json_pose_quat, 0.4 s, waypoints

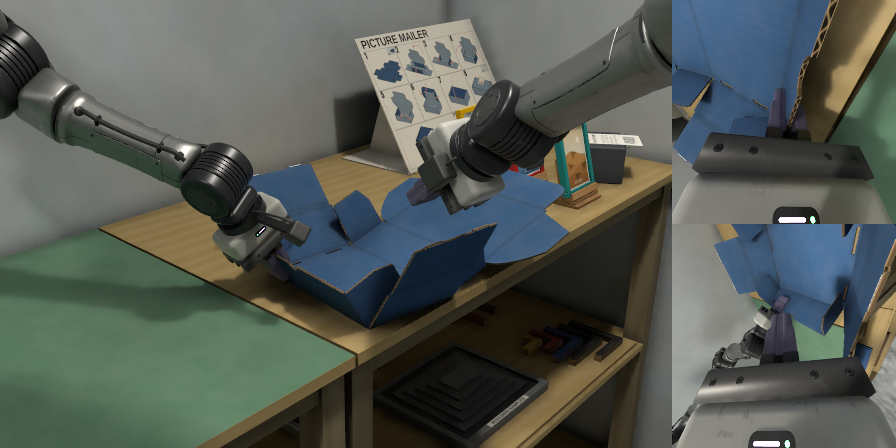R 266 -289 175, 45 61 -64, -38 -52 -76, 0. L 302 -77 34, 41 -30 -86, -70 51 -51, 3. Base. Camera -616 -434 488, 89 26 -37, 28 -96 -2
{"right": {"position": [0.266, -0.289, 0.175], "rotation": [0.401, -0.861, 0.285, -0.132], "gripper": 0.000}, "left": {"position": [0.302, -0.077, 0.034], "rotation": [0.117, -0.437, 0.860, -0.236], "gripper": 0.003}, "base": [0.000, 0.000, 0.000]}

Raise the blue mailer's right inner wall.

{"right": {"position": [0.266, -0.288, 0.175], "rotation": [0.404, -0.859, 0.284, -0.133]}, "left": {"position": [0.303, -0.076, 0.035], "rotation": [0.112, -0.440, 0.859, -0.236], "gripper": 0.000}}
